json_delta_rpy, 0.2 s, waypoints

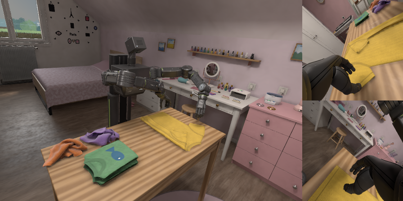R 344 114 881, 0 0 -100, 5 100 0, 34, tips 13 16 105, 18 62 106, 4 63 105, -11 63 102, -23 65 92. L 582 217 882, -1 0 -100, -47 88 0, 34, tips 13 -16 104, 17 -63 105, 3 -63 105, -10 -63 102, -23 -65 92. Base. Camera 1100 -755 1387, -67 64 -37, 67 74 8

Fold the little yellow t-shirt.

{"right": {"position": {"x": -17.5, "y": 14.1, "z": -19.5}, "rotation": {"roll": 0.3, "pitch": 0.2, "yaw": 1.2}, "thumb": {"thumb_x": -0.1, "thumb_y": -0.7, "thumb_z": 0.0}, "index": {"index_x": 0.0, "index_y": -0.1, "index_z": 0.0}, "middle": {"middle_x": 0.0, "middle_y": 0.5, "middle_z": 0.0}, "ring": {"ring_x": 0.0, "ring_y": -0.1, "ring_z": 0.0}, "little": {"little_x": 0.1, "little_y": -0.1, "little_z": 0.0}}, "left": {"position": {"x": 23.7, "y": -0.3, "z": -19.0}, "rotation": {"roll": 0.2, "pitch": -0.4, "yaw": 2.0}, "thumb": {"thumb_x": 0.0, "thumb_y": -0.1, "thumb_z": 0.0}, "middle": {"middle_x": 0.1, "middle_y": -0.1, "middle_z": -0.6}, "ring": {"ring_x": -0.8, "ring_y": 0.3, "ring_z": -0.2}, "little": {"little_x": 0.6, "little_y": 0.2, "little_z": -0.3}}}
